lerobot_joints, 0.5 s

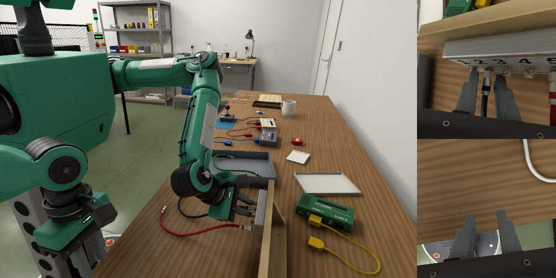R joints 116 69 -123 138 -95 76 -110, 406 -299 126, 9 0 -100, -5 -100 0, 26. L joints 99 -5 -122 83 64 -91 -100, 654 -18 81, 58 49 -65, 0 -79 -61, 20. Torso joints 593. Base. Camera 694 -525 511, -26 87 -41, 96 29 0
{"right_j1.pos": 115.9, "right_j2.pos": 69.3, "right_j3.pos": -122.5, "right_j4.pos": 137.6, "right_j5.pos": -95.1, "right_j6.pos": 76.0, "right_j7.pos": -110.4, "right_grip.pos": 24, "left_j1.pos": 98.7, "left_j2.pos": -5.3, "left_j3.pos": -121.8, "left_j4.pos": 82.7, "left_j5.pos": 64.2, "left_j6.pos": -90.9, "left_j7.pos": -99.6, "left_grip.pos": 19, "t1.pos": 593.1, "forward.pos": 0.0, "left.pos": 0.0, "turn_left.pos": 0.0}

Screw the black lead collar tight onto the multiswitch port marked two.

{"right_j1.pos": 115.9, "right_j2.pos": 69.4, "right_j3.pos": -122.6, "right_j4.pos": 137.6, "right_j5.pos": -95.2, "right_j6.pos": 76.0, "right_j7.pos": -110.4, "right_grip.pos": 24, "left_j1.pos": 93.7, "left_j2.pos": 18.0, "left_j3.pos": -110.2, "left_j4.pos": 100.3, "left_j5.pos": 51.0, "left_j6.pos": -61.6, "left_j7.pos": -79.0, "left_grip.pos": 19, "t1.pos": 593.6, "forward.pos": 0.1, "left.pos": -0.2, "turn_left.pos": 0.0}
